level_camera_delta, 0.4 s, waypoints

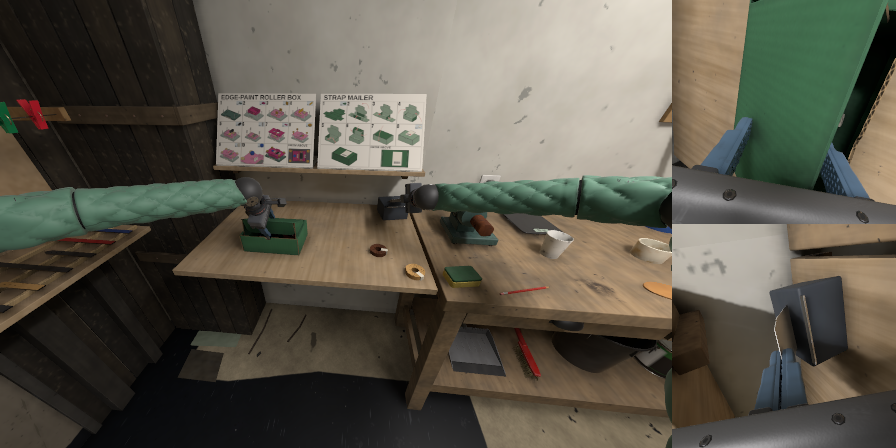R 286 404 865, -10 44 89, 4 90 -44, 0. L -253 448 725, 6 86 50, -10 51 -86, 66. Base. Head -8 31. Camera 539, 0 52 85, 100 0 0

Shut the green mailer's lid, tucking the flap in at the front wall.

R500499499500501500501 L499502496478500503499 B500500500 E501500
